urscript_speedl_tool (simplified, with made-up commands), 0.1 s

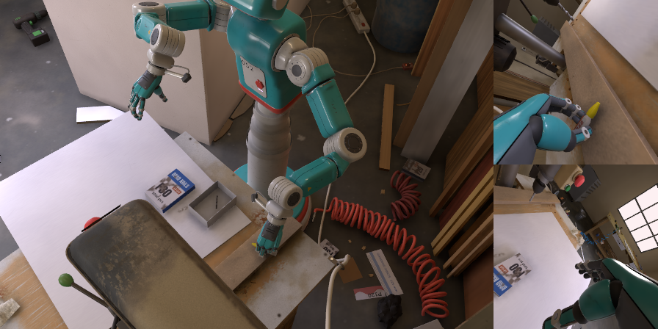R -213 780 722, 0 100 0, -71 0 -71, 63, tips 10 -8 81, 14 69 82, 3 70 83, -8 70 80, -19 69 68. L 52 1007 478, 1 100 0, 44 0 90, 10, tips 10 -21 82, 15 -41 83, 4 -40 83, -6 -26 40, -14 -26 36. Camera 1038, 1 81 58, 100 -1 0

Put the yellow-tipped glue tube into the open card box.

right: speedl(in_tool([0.000, 0.000, 0.000, 0.00, 0.00, 0.00]), a=5)
right: rq_move(0)
right: set_thumb([0.000, 0.000, 0.000])
right: set_index([0.000, 0.000, 0.000])
right: set_middle([0.000, 0.000, 0.000])
right: set_ring([0.000, 0.000, 0.000])
right: set_little([0.000, 0.000, 0.000])
left: speedl(in_tool([-0.003, -0.003, -0.036, 0.00, 0.00, 0.00]), a=5)
left: rq_move(255)
left: set_thumb([0.000, 0.000, 0.000])
left: set_index([0.000, 0.000, 0.000])
left: set_middle([0.000, 0.000, 0.000])
left: set_ring([0.001, 0.001, -0.025])
left: set_little([-0.002, -0.001, -0.018])
